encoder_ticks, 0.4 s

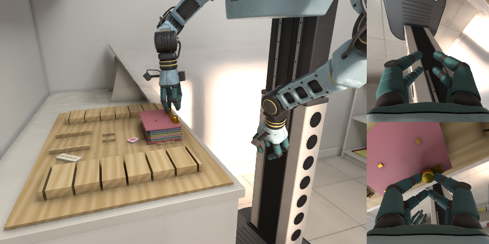R joints 30 49 -70 120 -132 84 14, 308 -150 881, -6 4 -100, -61 -79 1, 18, tips 18 -17 131, 19 17 131, -19 6 127, -19 -6 127. L joints 32 45 -114 110 -140 38 3, 74 86 760, -31 -35 -88, 22 -93 29, 19, tips 19 18 131, 19 -18 131, -19 -18 131, -19 18 131. Torso joints 831. Base. Camera 666 633 1140, -43 -84 -34, -89 46 -2
2389,2603,1256,3411,549,3002,2202,18,18,-17,131,19,17,131,-19,6,127,-19,-6,127,2409,2556,751,3301,453,2481,2082,19,19,18,131,19,-18,131,-19,-18,131,-19,18,131,831,0,0,2048

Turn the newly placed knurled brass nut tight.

2274,2563,1386,3409,468,3023,2849,3,18,-5,126,19,-2,123,-19,-1,123,-19,1,123,2408,2556,751,3300,453,2480,2081,20,19,18,131,19,-18,130,-19,-18,130,-19,18,130,831,0,0,2048
